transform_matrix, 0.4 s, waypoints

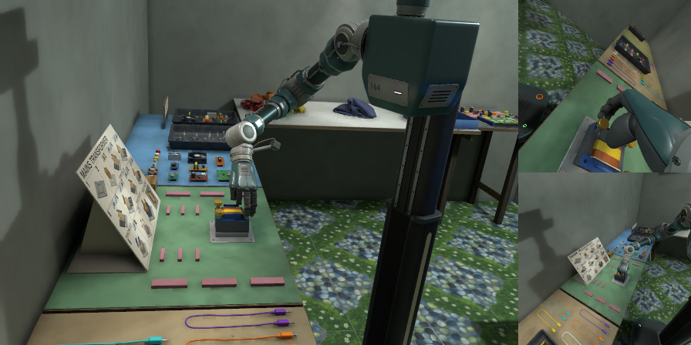R 339 -212 87, -2 3 -100, 35 94 2, 17, tips 15 30 124, 23 60 125, 6 64 125, -10 43 56, -22 41 51. Base. Camera 897 803 644, -47 -81 -35, -88 48 7
matrix: -0.935 0.353 -0.022 0.339 0.352 0.936 0.029 -0.212 0.031 0.019 -0.999 0.087; gripper: 0.017; thumb: 0.015 0.030 0.124; index: 0.023 0.060 0.125; middle: 0.006 0.064 0.125; ring: -0.010 0.043 0.056; little: -0.022 0.041 0.051
base: 0.000 0.000 0.000

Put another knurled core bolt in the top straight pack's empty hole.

gripper: 0.029; thumb: 0.015 0.024 0.124; index: 0.024 0.069 0.125; middle: 0.006 0.071 0.125; ring: -0.010 0.042 0.057; little: -0.022 0.040 0.052
